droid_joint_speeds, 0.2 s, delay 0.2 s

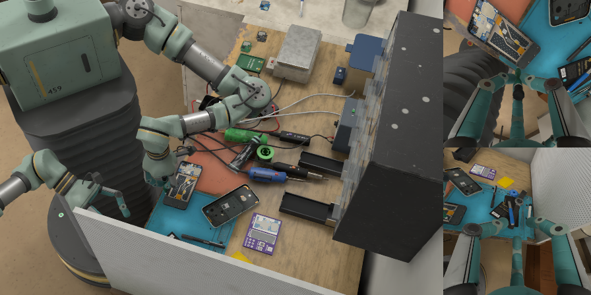R joints 78 31 -127 142 15 -94 -130, 411 -30 142, 71 50 -50, 49 -86 -15, 36, tips 0 -26 146, 23 13 147, -22 12 146. L joints 63 36 -83 134 110 -122 -23, 330 130 95, 0 0 -100, 94 33 0, 6, tips 0 14 146, 9 -5 146, -8 -3 146. Torso joints 378. Base. Camera 1015 -79 1259, -50 29 -82, 48 87 1

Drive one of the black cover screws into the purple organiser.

[0.00, 0.00, 0.00, 0.00, 0.00, 0.00, 0.00, 0.75, 0.000, 0.000, 0.000, 0.000, 0.000, 0.000, 0.000, 0.000, 0.000, 0.21, -0.02, -0.24, -0.03, -0.11, 0.29, 2.05, 0.77, 0.000, 0.000, 0.000, 0.000, 0.000, 0.000, 0.000, 0.000, 0.000, 0.000, 0.000, 0.000, 0.00]
